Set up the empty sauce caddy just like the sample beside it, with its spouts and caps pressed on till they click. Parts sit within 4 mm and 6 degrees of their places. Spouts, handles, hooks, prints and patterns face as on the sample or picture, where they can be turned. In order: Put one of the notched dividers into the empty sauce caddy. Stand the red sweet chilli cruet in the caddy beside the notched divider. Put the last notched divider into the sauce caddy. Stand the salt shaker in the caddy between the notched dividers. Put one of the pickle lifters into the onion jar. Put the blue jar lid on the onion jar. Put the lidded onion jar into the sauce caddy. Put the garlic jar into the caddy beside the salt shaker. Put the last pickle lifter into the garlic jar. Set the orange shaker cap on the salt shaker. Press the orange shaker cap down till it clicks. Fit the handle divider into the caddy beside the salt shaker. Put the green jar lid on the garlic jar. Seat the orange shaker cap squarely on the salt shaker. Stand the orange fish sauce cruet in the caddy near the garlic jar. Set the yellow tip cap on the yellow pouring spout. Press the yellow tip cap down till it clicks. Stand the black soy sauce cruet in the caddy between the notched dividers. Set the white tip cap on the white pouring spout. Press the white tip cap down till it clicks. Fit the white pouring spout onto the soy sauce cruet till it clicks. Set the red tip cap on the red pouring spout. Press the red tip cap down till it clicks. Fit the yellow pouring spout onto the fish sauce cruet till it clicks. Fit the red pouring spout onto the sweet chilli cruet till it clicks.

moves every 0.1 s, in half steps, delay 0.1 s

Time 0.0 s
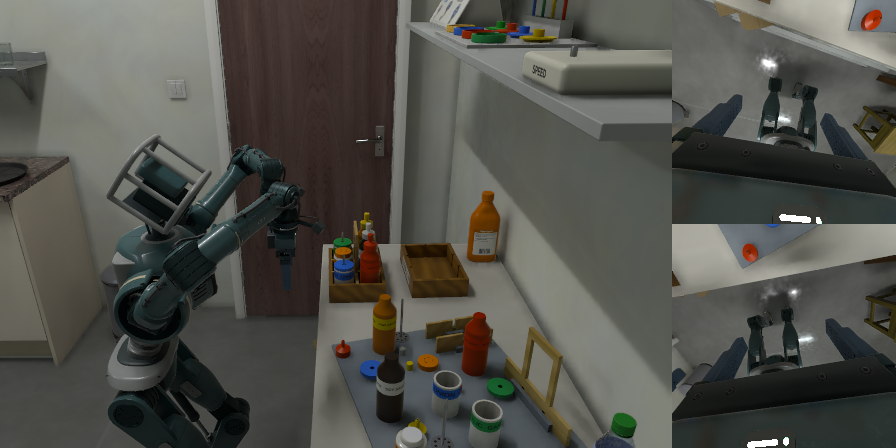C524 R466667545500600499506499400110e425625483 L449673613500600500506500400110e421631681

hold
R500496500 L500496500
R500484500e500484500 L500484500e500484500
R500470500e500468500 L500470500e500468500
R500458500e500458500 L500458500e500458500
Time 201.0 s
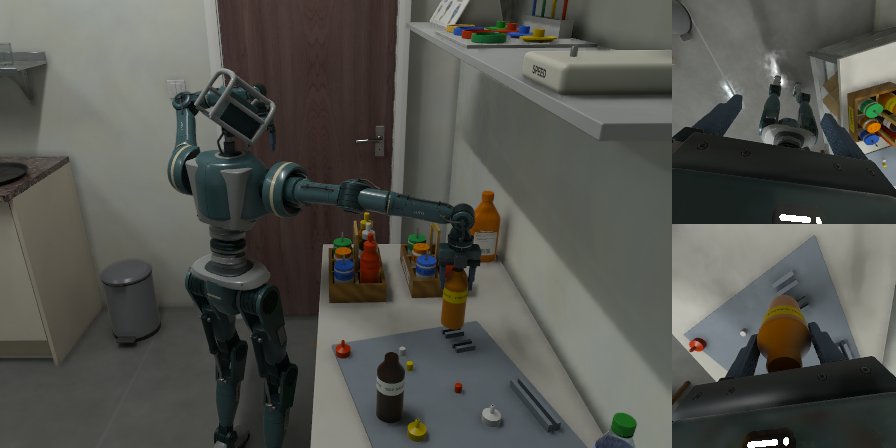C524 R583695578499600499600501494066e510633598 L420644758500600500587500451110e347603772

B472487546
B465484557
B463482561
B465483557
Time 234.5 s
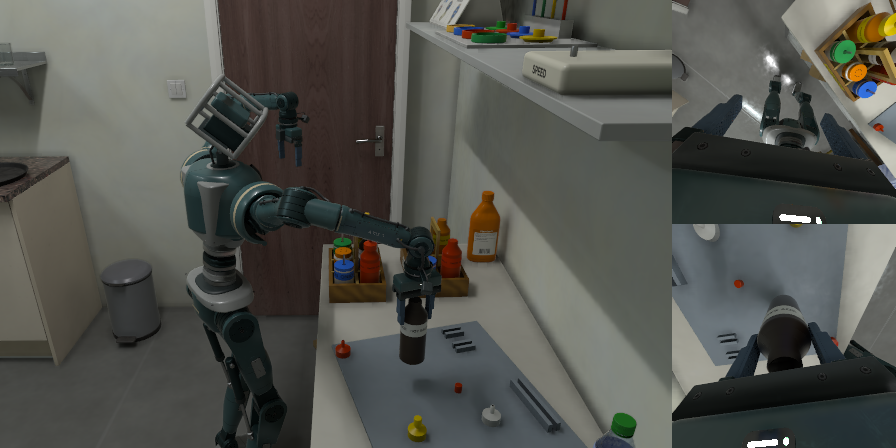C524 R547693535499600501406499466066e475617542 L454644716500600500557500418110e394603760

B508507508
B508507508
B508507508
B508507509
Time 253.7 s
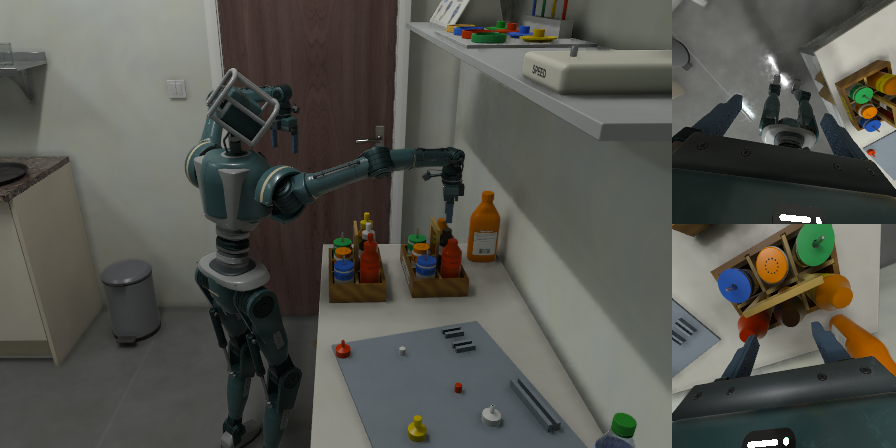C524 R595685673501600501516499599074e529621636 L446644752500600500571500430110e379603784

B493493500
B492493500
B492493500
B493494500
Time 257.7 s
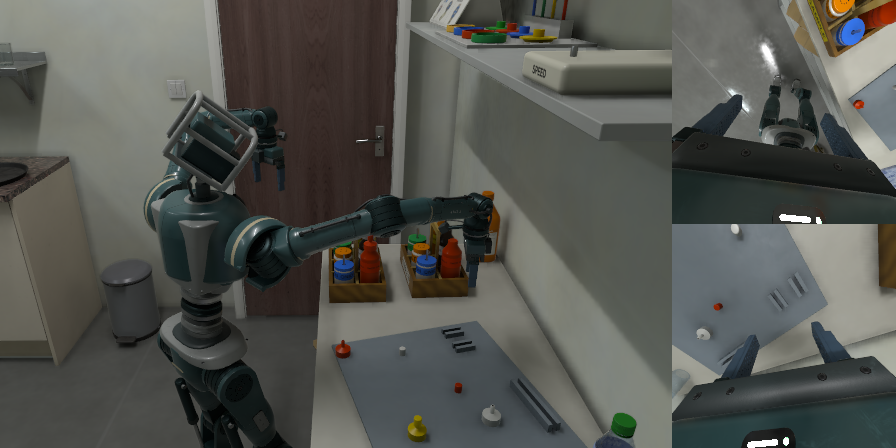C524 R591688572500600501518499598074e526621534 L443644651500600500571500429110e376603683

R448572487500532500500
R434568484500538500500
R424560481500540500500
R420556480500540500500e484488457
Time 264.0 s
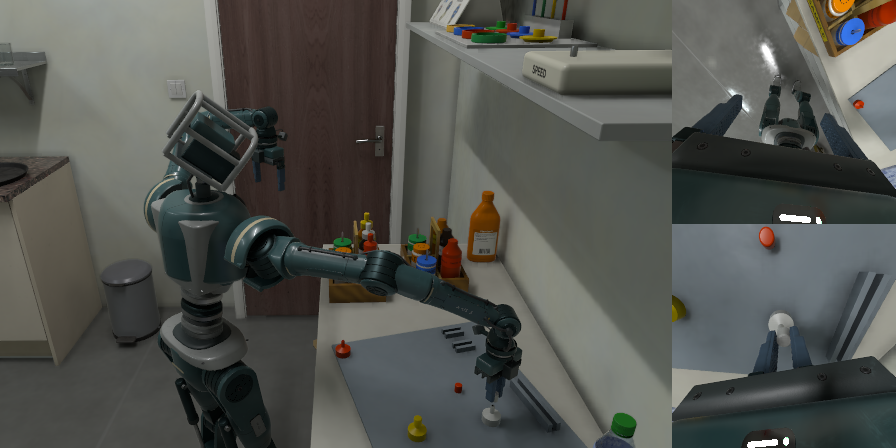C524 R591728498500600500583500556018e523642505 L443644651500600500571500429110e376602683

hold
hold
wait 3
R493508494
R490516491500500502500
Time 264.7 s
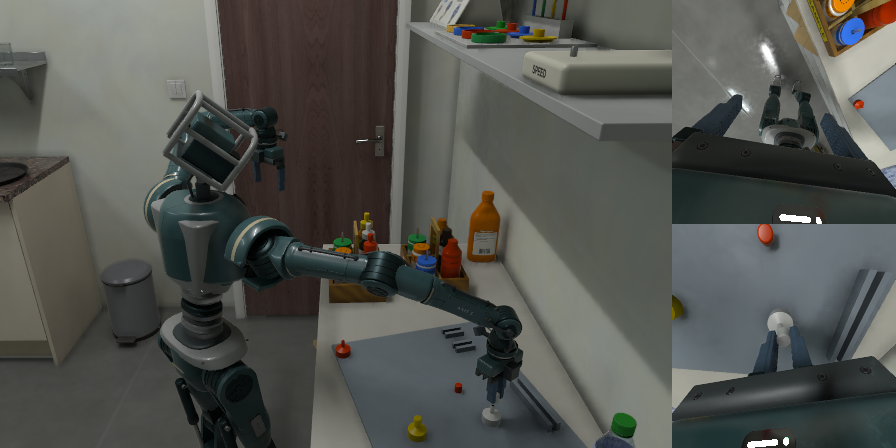C524 R591728498501600500583500556018e522642505 L443644651500600500571500429110e376602683

R491524494e507500514
R499526498e512502526
R502516500e509502521
R500508500e505498514
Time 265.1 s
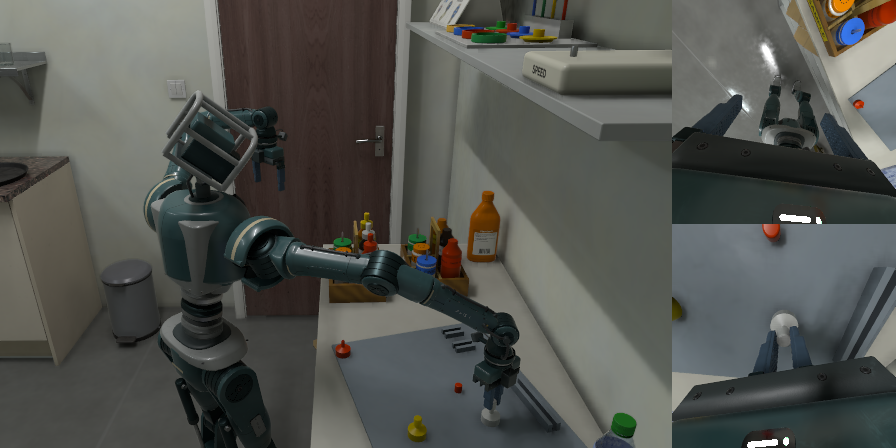C524 R590732497500600499583501556018e524643508 L443644651500600500571500429110e376603683

Re502494509
hold
hold
hold
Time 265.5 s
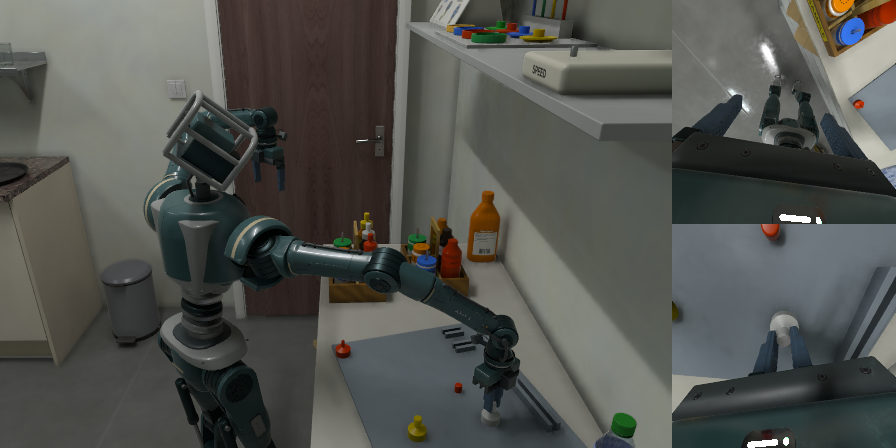C524 R590733497500600499583501556018e525642509 L443644651500600500571500429110e376602683

R500500500500500498510
R500500500500500498507
hold
hold
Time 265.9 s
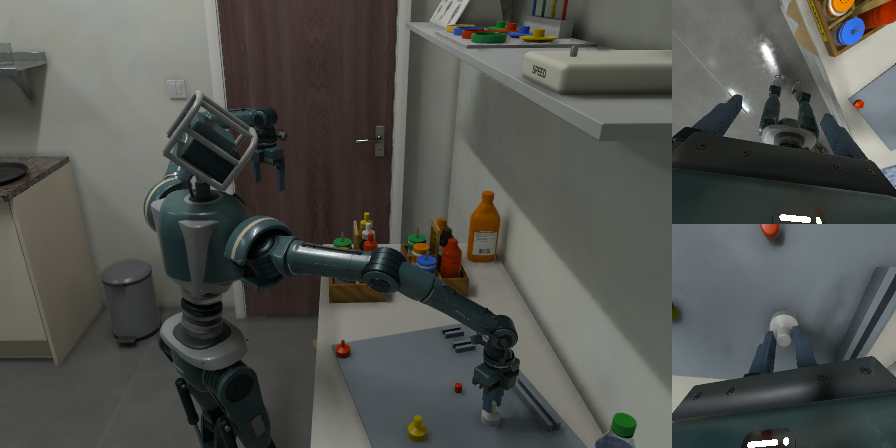C524 R590733497501600499583500556025e524642509 L443644651500600500571500429110e376602683

R500498500
R500490498
R500482498
R500478498e495492488
R500478500e493492486
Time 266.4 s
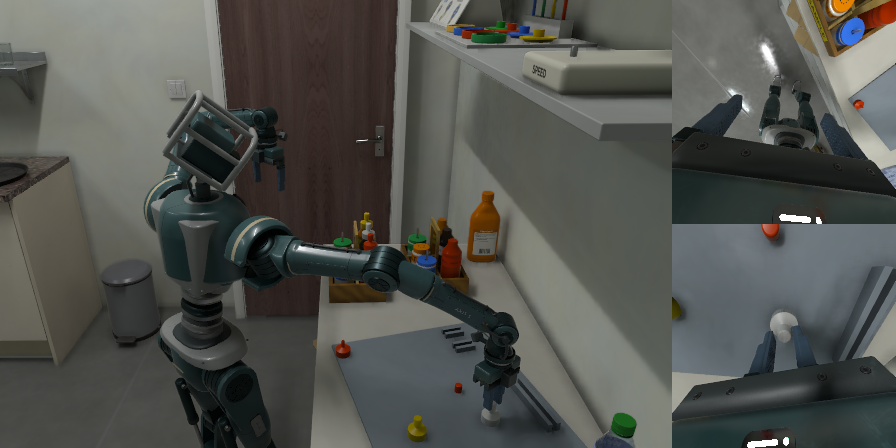C524 R590730497501600500583500556025e523640507 L443644651500600500571500429110e376603683

R500486500e494494490
Re499498498
R500500500
R500500500500500500475
hold
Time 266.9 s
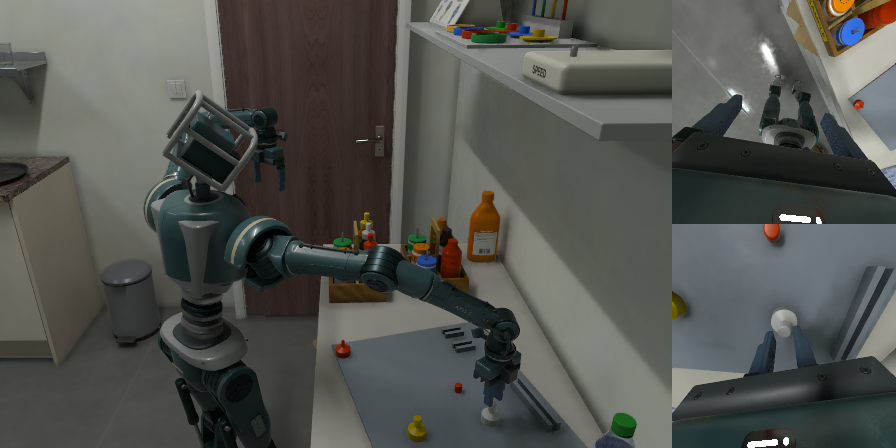C524 R590728497500600500583500556025e523640506 L443644651500600500571500429110e376603683

hold
hold
hold
hold
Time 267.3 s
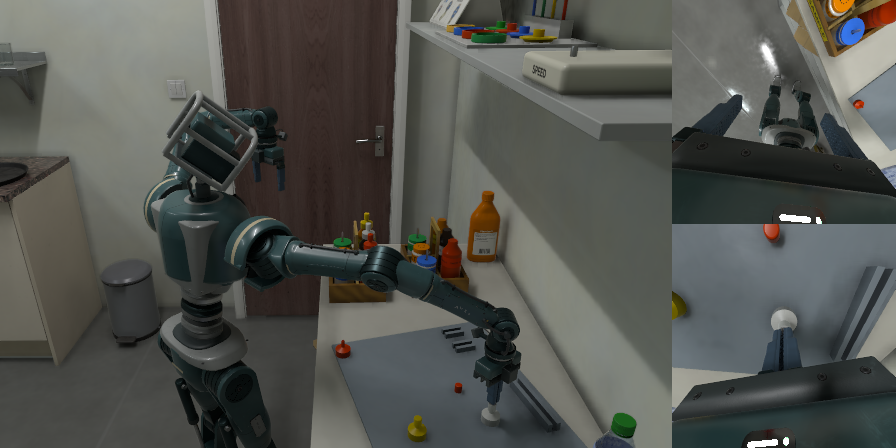C524 R590728497501600500583500556000e523640506 L443644651500600500571500429110e376603683

hold
hold
Re508490518
hold
Re511490523
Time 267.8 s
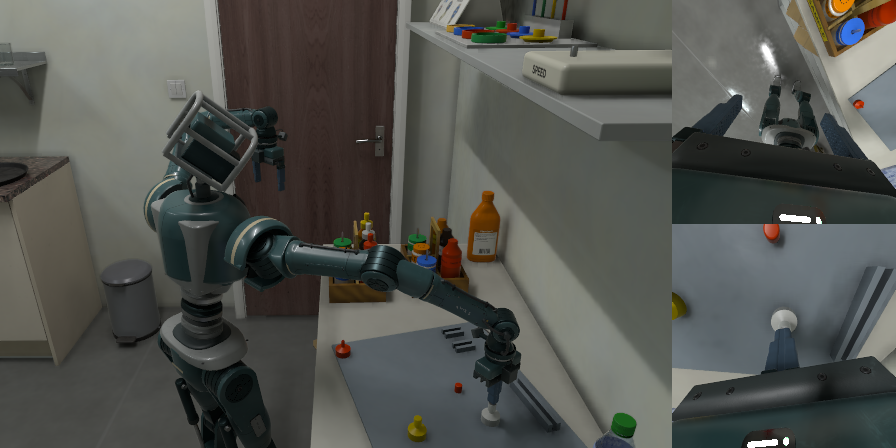C524 R590728497500600500583500556000e523639507 L443644651500600500571500429110e376603683

R498506500
R498512500e509502515
R497522497500502502500
R497526497
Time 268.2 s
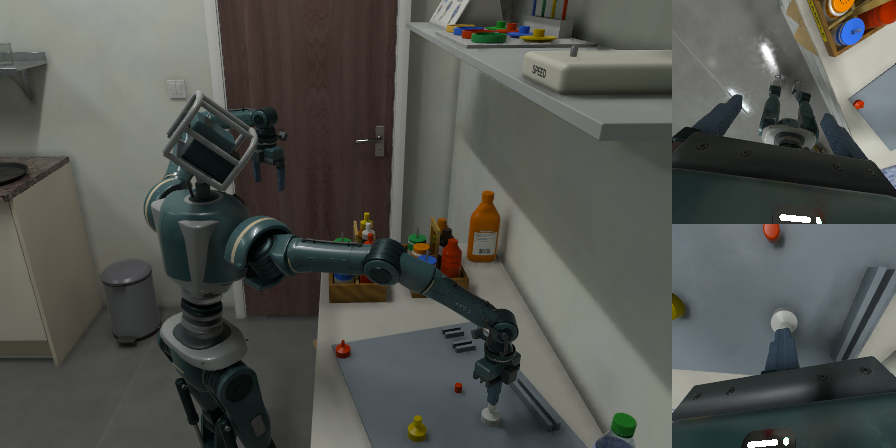C524 R590729497500600499583500556000e525638512 L442644651500600500571500429110e376602683

R491534496500500502500
R489540495499500504500
R487542495
hold
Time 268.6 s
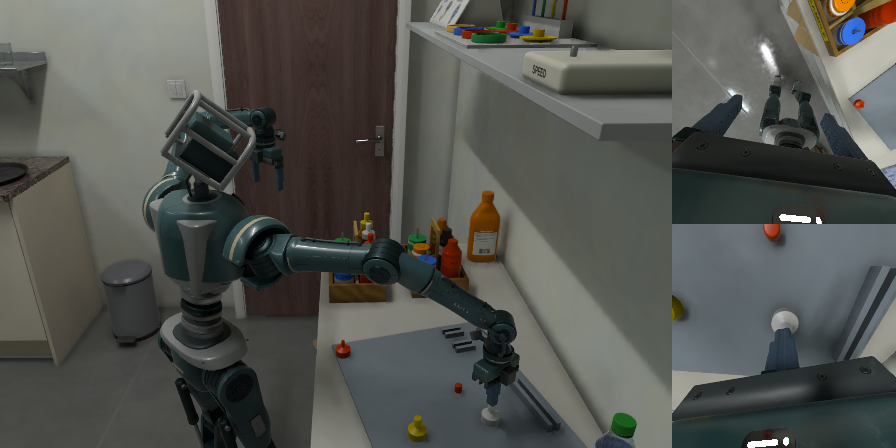C524 R589730496502600498583500556000e525639512 L441644651500600500571500429110e376602683

hold
hold
hold
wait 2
R489544495 L509502496
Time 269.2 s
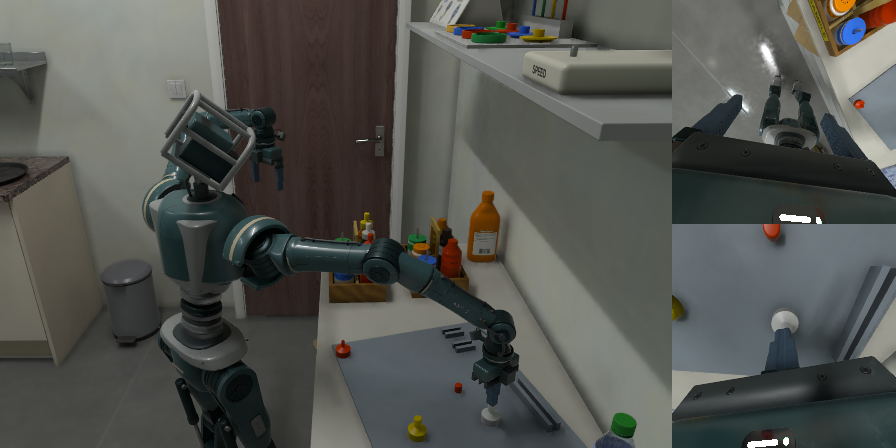C524 R589730497502600498583499556000e525639512 L441644652500600500571500429110e376603683

R489550495e505522505 L509508496e500508500
R487554495e503526505 L511512497e500512500
hold
hold
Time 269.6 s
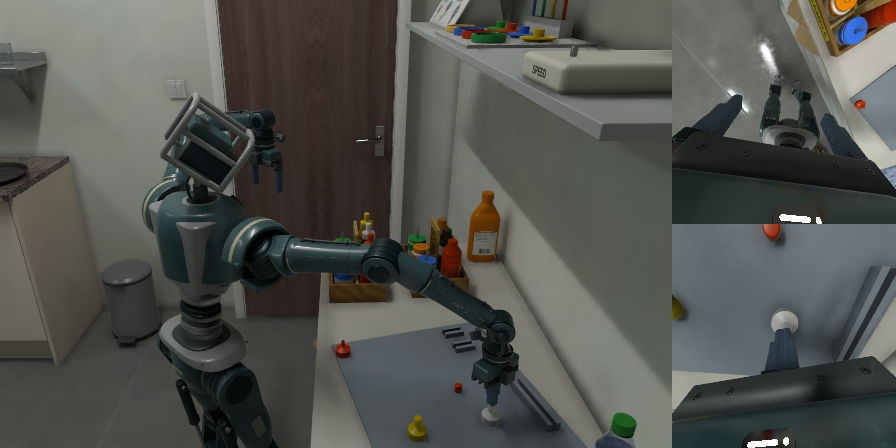C524 R589730497502600498583499556000e525640512 L441646652500600499571499429110e376604683

R509512496500500502510 L514500495
R509512496500500500505
hold
hold
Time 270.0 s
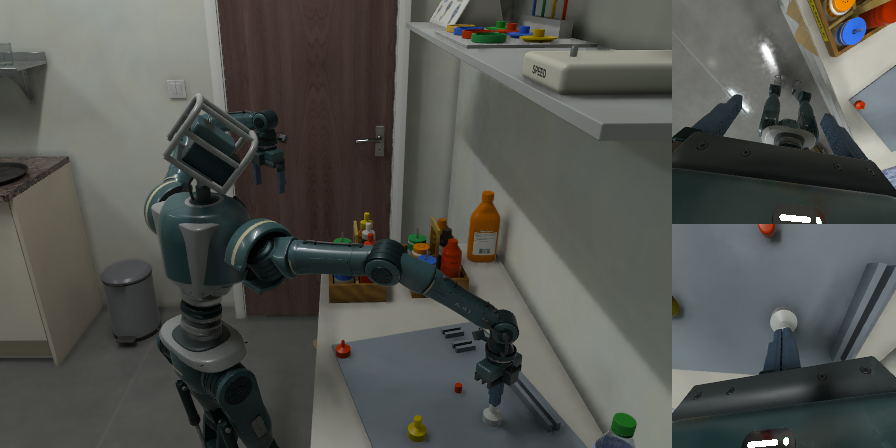C524 R591730496502600498583499556000e525639512 L442646651500600500571500429110e376604683

hold
hold
R494502499501500502500
R490488498501500504500
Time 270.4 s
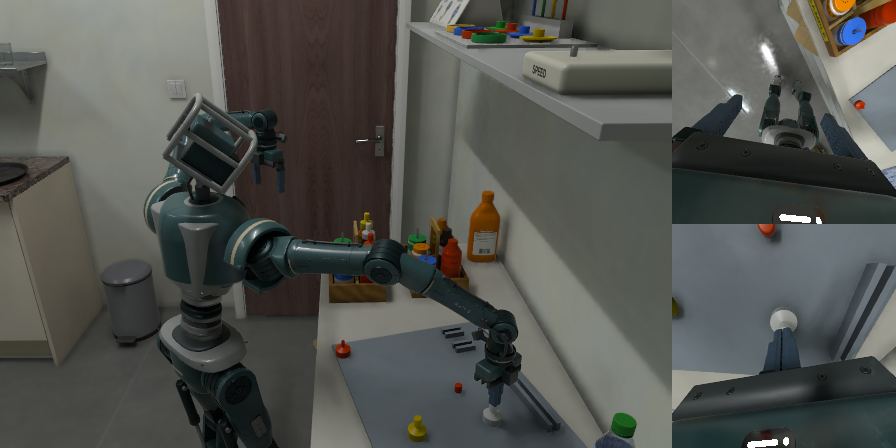C524 R591730496502600499583499556000e525639512 L442646651500600500571500429110e376604683

R490466500501500504500
R488446505503500503536e483464477
R479432509e473448469
R473430508e467440467
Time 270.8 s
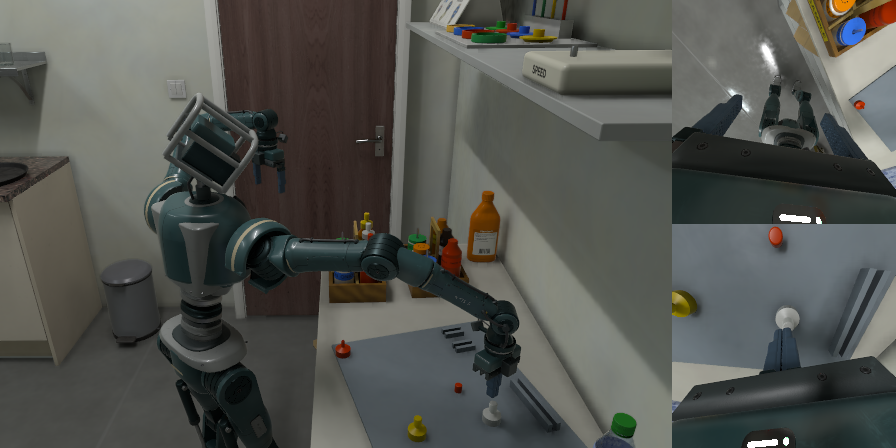C524 R588720498500600501583500556009e521631507 L443646651500600500571500429110e376604683

R478444507498502500500e470454472
R484464504e477476476
R493484502500500502500e492492492 L500502500
R498496501e499500498
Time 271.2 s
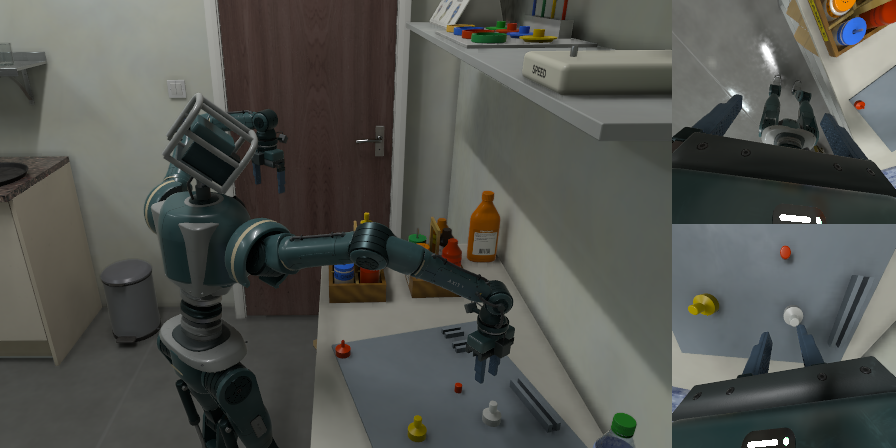C524 R584711499500600500583500556036e516624503 L443646651500600500571500429110e376604683

Re500502500
hold
hold
R500500498500502500500
R499498496500506500500
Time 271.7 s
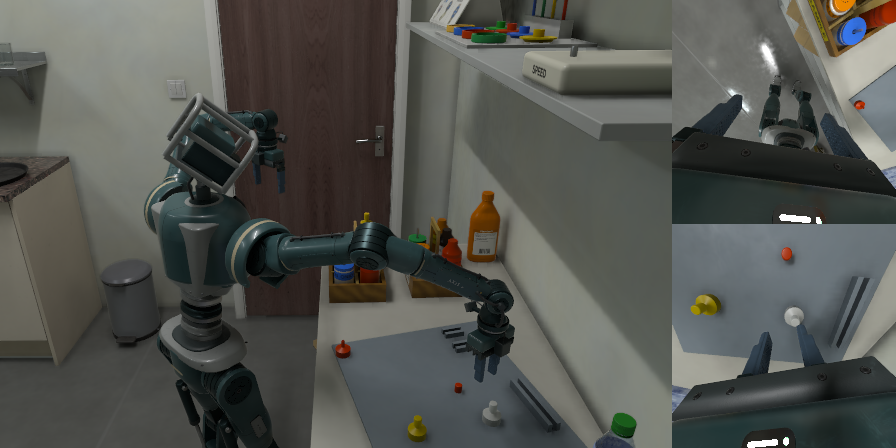C524 R584711499499600500583501556036e516624503 L443646651500600500571500429110e376604683

R496496491500510500500e493504486
R495494486502514500500e489508477
R492494482502518500500e486510472
R493494480500522500500e484512471
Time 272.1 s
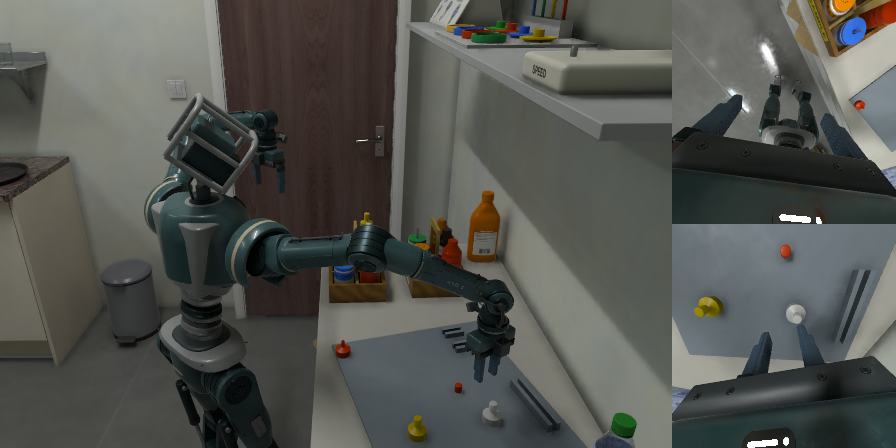C524 R583710497499600501587500549036e514625498 L443646651500600500571500429110e376604683

R490496481500526502500e483518469
R490498483501530502500e483524467
R491500485501532502500e485528469
R492504490500532502500e486532472
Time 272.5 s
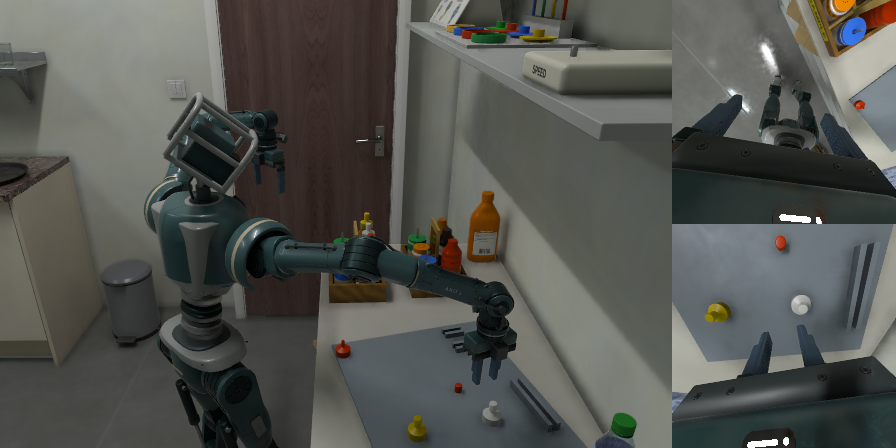C524 R581710494498600502595501530036e511630492 L443646651500600500571500429110e376604684

R495506495500532502500e489534477
R500506500500532500500e493538480
R503504505498532500500e496538484
R506504510498528500500e502534492
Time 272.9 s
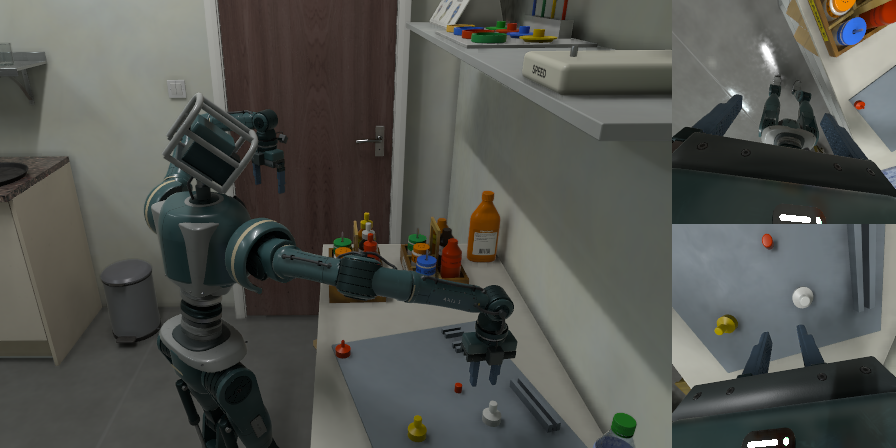C524 R581710494498600502600502507036e509638487 L443646651500600500571500429110e376604683

R507502514498526500500e503536495
R509500515498524500500e504530499
R510498517499520498500e506522501
R511498515499516498500e505518503
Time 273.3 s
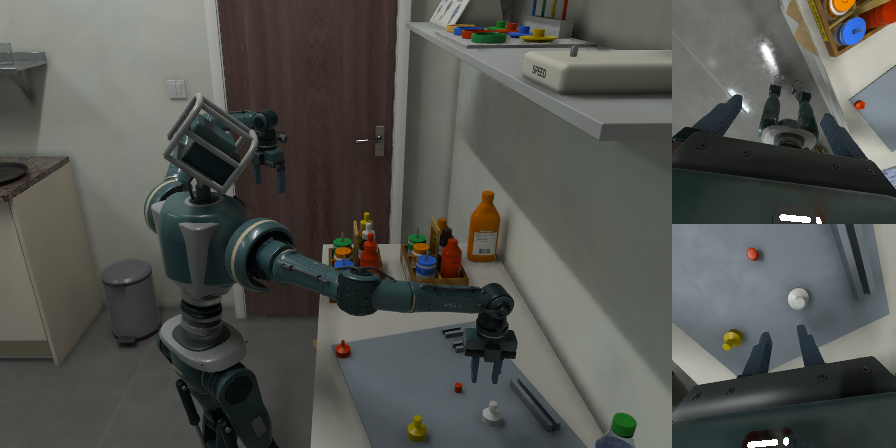C524 R583711497498600501599502490036e509643487 L443646651500600500571500429110e376604683

R509496513499512498500e507514504
R506496508498510500500e503512503
hold
hold
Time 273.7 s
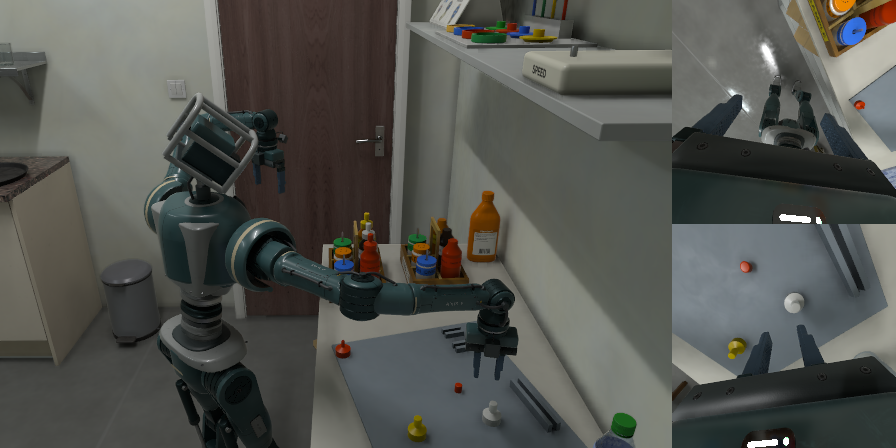C524 R585710500500600500598500480036e510646488 L443646651500600500571500429110e376604683

hold
R508500500
R516502500
R526526502
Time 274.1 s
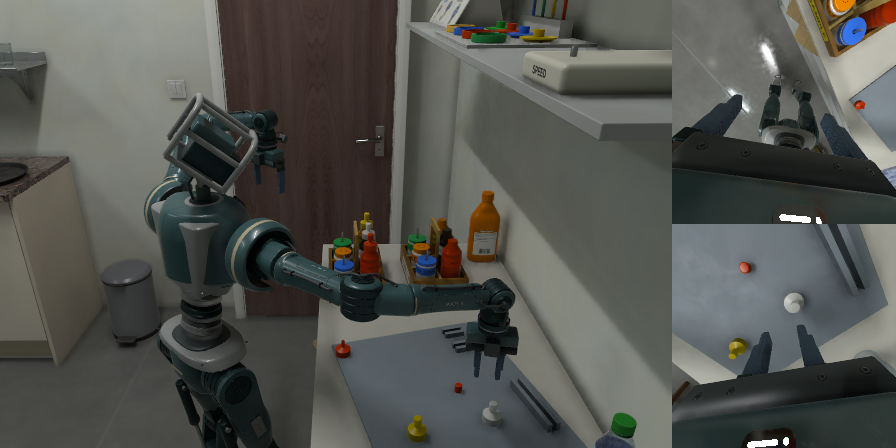C524 R586710500500600500598500480036e512649489 L442646651500600500571500429110e376604683

R531552501
R525574500500500498500
R515578499500500498500
R506562499
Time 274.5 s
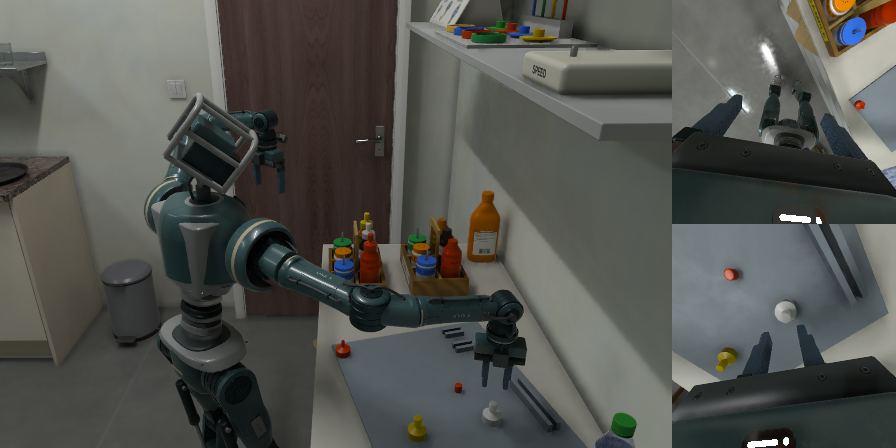C524 R591722500500600500598500480036e516659495 L443646651500600500571500429110e376604683

R504538501
R502518500
hold
hold
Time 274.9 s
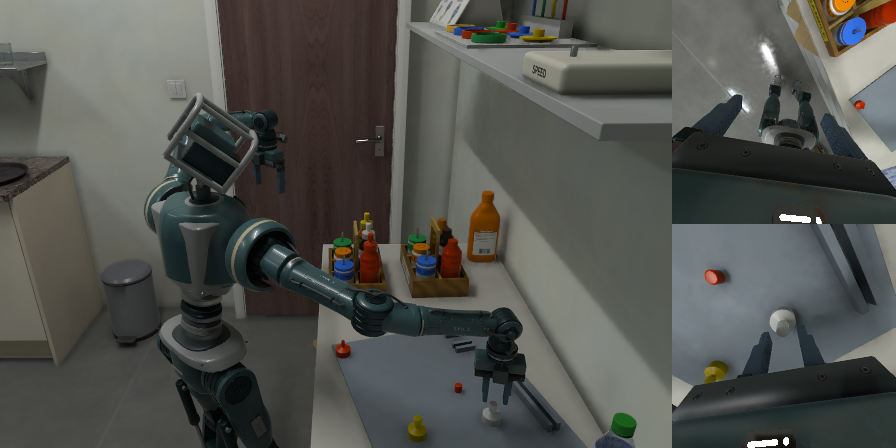C524 R591729500500600500598500480036e517662497 L443646651500600500571500429110e376604683

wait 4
R500502500
R500508502500500502500
R500520502
R500530502
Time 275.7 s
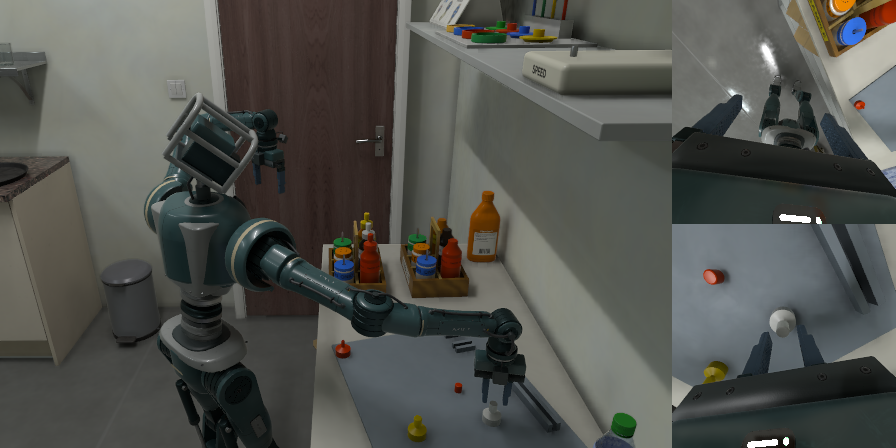C524 R591730500500600500598500480036e517662497 L443646651500600500571500429110e376604683

R500532500
R500526500
R500518500
R500510500
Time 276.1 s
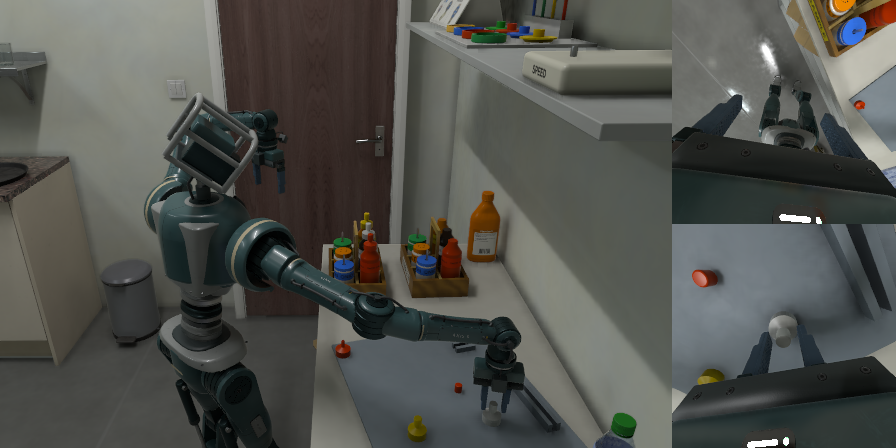C524 R591736500499600500598501480036e518666499 L443646651500600500571500429110e376604683

hold
R500502500
R500500500500500500464
hold
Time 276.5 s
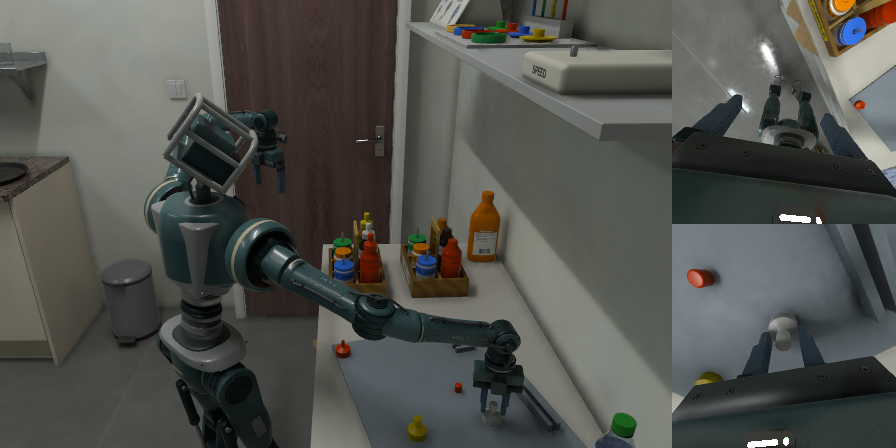C524 R591737500499600500598500480036e518666499 L443646651500600500571500429110e376604683

hold
hold
hold
hold
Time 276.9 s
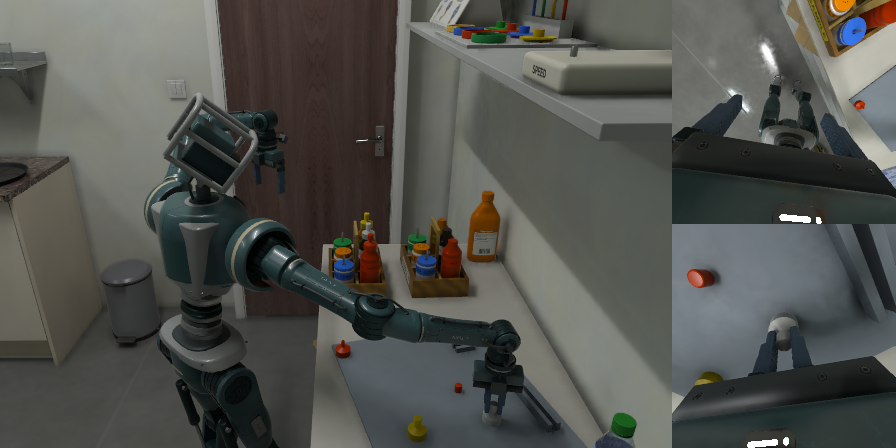C524 R591737500499600500598501480018e518666499 L443646651500600500571500429110e376604683

hold
R500490500
R500474500
R500450500
R498428500
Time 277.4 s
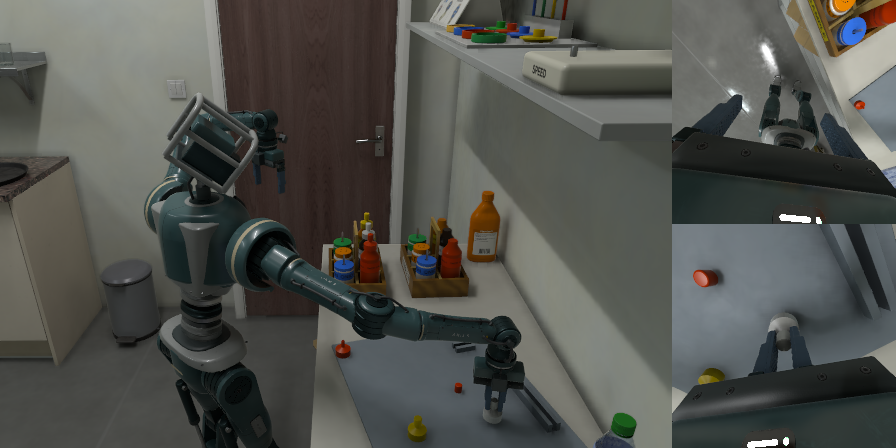C524 R591731500500600500598500480018e517663498 L443646651500600500571500429110e376604683

R498410500
R498400500
R498398500
R496398499
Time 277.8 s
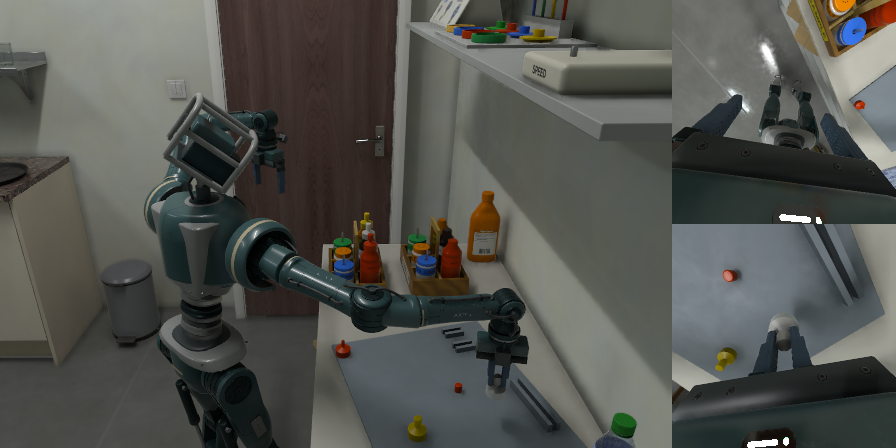C524 R591713500500600500598500480018e516658495 L443646651500600500571500429110e376604683

R498398500
R499402498
R498408500
R498418500501502502500
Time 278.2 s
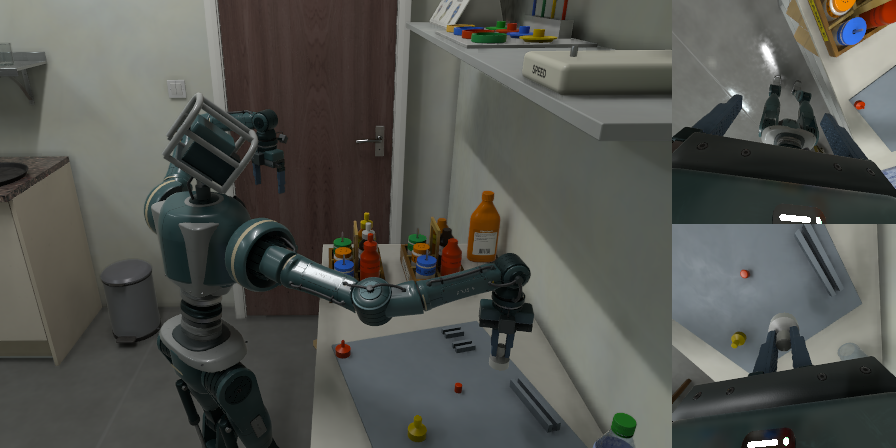C524 R591691500500600500598500480018e518654496 L443646651500600500571500429110e376604683

R498440501
R500464502
R500484500
hold
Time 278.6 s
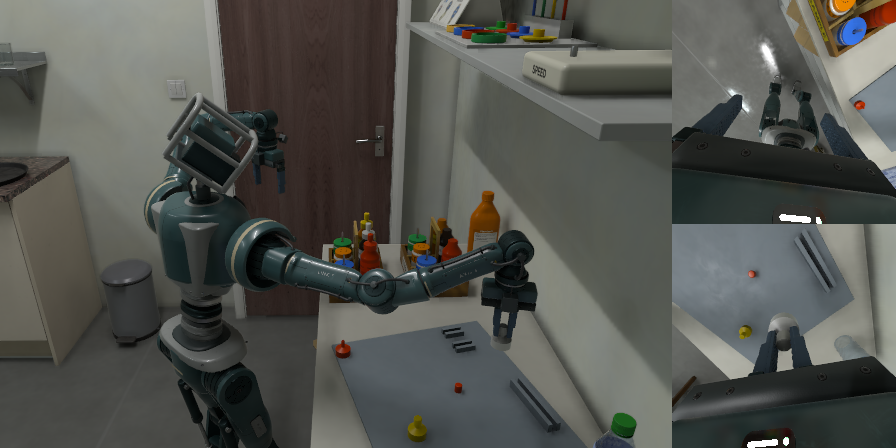C524 R591679500499600500598501479018e522652503 L443646651500600500571500429110e376604683

hold
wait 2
B501501501
B506505510
B516513527
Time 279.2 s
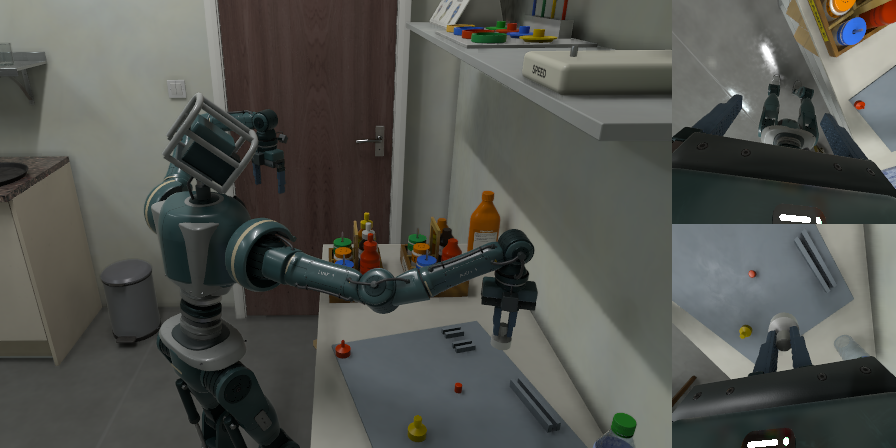C524 R591679501499600500598501480018e522652503 L443646651500600500571500430110e376604684

B526521545
B532528557
B535530561
B533528557
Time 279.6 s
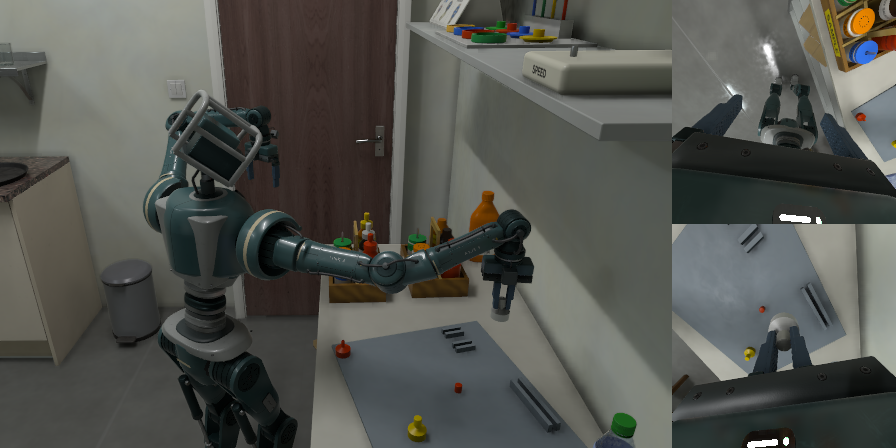C524 R600679543499600500600501494018e532652541 L432646671500600500580500440110e359604695

R500498496 B526522546
R501500494501500498500 B516514529
B507506513
B509504513
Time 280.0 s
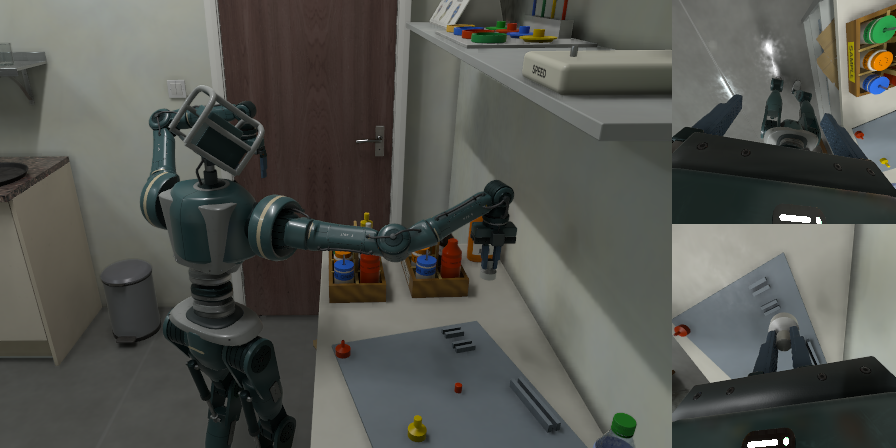C524 R603679580500600499600500506018e535652563 L420647688500600499587500450110e348604701

B519508528
B531514547
B539519558
R497498508 B542520561
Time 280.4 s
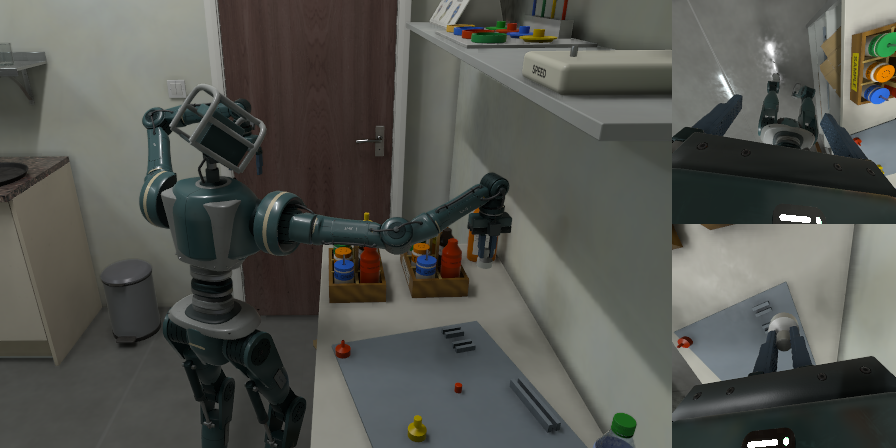C524 R605679609500600500599500516018e540652592 L413646698500600500591500459110e337604706

B538518556
B530514544
B518508527
hold
